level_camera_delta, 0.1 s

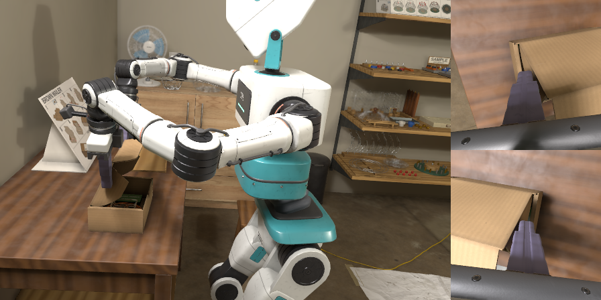R -281 453 1176, 0 97 -25, -5 25 97, 0. L -270 453 954, -2 97 25, -5 -25 97, 0. Base. Camera 604, 3 33 94, 100 -9 0

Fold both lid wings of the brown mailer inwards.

R521522498499500499500 L520522505501501499500 B500500500
